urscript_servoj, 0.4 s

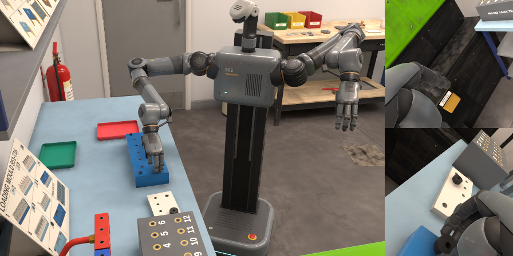R joints 36 82 -50 119 65 -42 21, 560 -253 82, 0 -1 -100, 86 52 0, 24, tips 16 26 123, 25 66 124, 6 66 124, -14 43 56. L joints 62 142 -51 138 112 -49 28, 423 405 331, -1 0 -100, -100 -7 1, 96, tips 17 13 122, 29 -106 123, 6 -107 125, -18 -107 121. Torso joints 641. Base. Camera 1756 254 928, -85 -26 -46, -29 96 1
servoj([0.6203, 1.4361, -0.8781, 2.0823, 1.1394, -0.7392, 0.3676]) # right
rq_move(192) # right
set_thumb([0.016, 0.026, 0.123]) # right
set_index([0.025, 0.066, 0.124]) # right
set_middle([0.006, 0.066, 0.124]) # right
set_ring([-0.014, 0.043, 0.056]) # right
servoj([1.0768, 2.4803, -0.8872, 2.4056, 1.9535, -0.8636, 0.4862]) # left
rq_move(0) # left
set_thumb([0.017, 0.013, 0.122]) # left
set_index([0.029, -0.106, 0.123]) # left
set_middle([0.006, -0.107, 0.125]) # left
set_ring([-0.018, -0.107, 0.121]) # left
set_torso([0.641])
set_base([0.000, 0.000, 0.0000])

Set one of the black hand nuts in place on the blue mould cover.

servoj([0.5365, 1.2483, -0.8439, 2.1448, 0.5577, -1.2310, 1.3182]) # right
rq_move(232) # right
set_thumb([0.017, 0.038, 0.121]) # right
set_index([0.025, 0.060, 0.123]) # right
set_middle([0.006, 0.061, 0.122]) # right
set_ring([-0.013, 0.043, 0.056]) # right
servoj([1.0740, 2.4783, -0.8863, 2.4064, 1.9493, -0.8621, 0.4902]) # left
